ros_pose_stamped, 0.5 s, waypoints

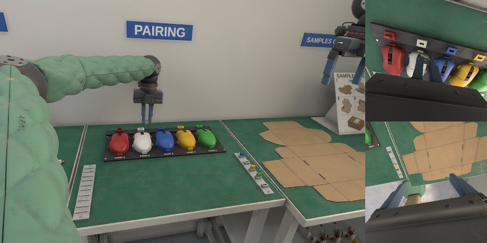R 645 -438 332, 0 0 -100, 0 -100 0, 110. L 955 104 75, -14 6 -99, -3 -100 -5, 14. Base. Camera 123 217 494, 85 -27 -45, -26 -96 8
right_pose: {position: {x: 0.6445, y: -0.4384, z: 0.3319}, orientation: {x: -1.000, y: -0.001, z: 0.001, w: 0.001}}
right_gripper: {position: 0.1100}
left_pose: {position: {x: 0.9550, y: 0.1042, z: 0.0752}, orientation: {x: -0.997, y: 0.015, z: 0.072, w: 0.027}}
left_gripper: {position: 0.0138}
base: {forward: 0.0000, left: 0.0000, turn_left: 0.000}

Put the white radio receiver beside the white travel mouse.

right_pose: {position: {x: 0.6440, y: -0.4390, z: 0.3318}, orientation: {x: -1.000, y: 0.000, z: 0.000, w: 0.000}}
left_pose: {position: {x: 0.9803, y: 0.1252, z: 0.0526}, orientation: {x: -0.997, y: 0.015, z: 0.071, w: 0.031}}
left_gripper: {position: 0.0000}
base: {forward: 0.0001, left: -0.0004, turn_left: 0.000}
